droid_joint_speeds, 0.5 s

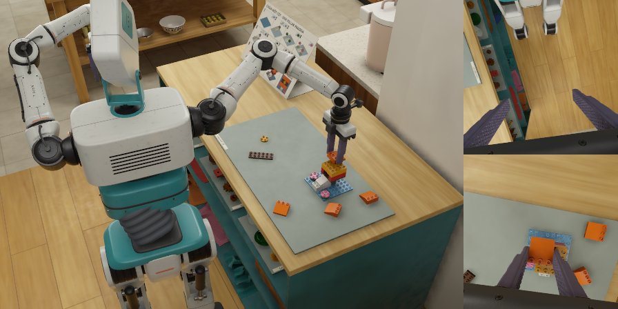R joints 110 48 91 95 78 73 -59, 22 -682 920, 0 0 -100, -99 -14 0, 46. L joints 128 6 -100 72 -53 97 -116, 440 -6 1171, 0 0 -100, 0 100 0, 128. Torso joints 371. Base. Camera -1179 69 2165, 71 -22 -67, -32 -95 -3

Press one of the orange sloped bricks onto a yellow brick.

[-0.02, 0.03, 0.07, -0.02, 0.01, -0.05, 0.00, 0.71, 0.00, -0.01, 0.00, -0.01, 0.00, 0.00, 0.00, 0.00, 0.000, 0.000, 0.000, 0.000]
